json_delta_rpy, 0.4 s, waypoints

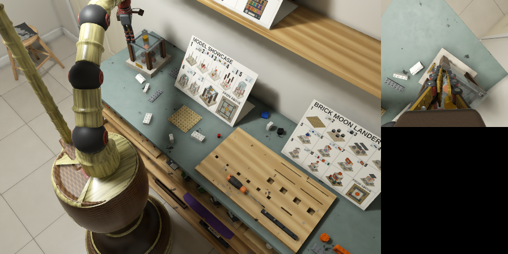R 527 562 188, 1 0 -100, 57 82 1, 8. Base. Camera -65 -753 1298, 35 47 -81, 79 -61 -1

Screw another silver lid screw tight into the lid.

{"arm": {"position": {"x": -6.4, "y": -1.1, "z": 0.2}, "rotation": {"roll": -0.1, "pitch": 0.6, "yaw": -57.0}, "grip": 0.00}, "base": {"forward": 0.0, "left": 0.1, "turn_left": 0.0}}
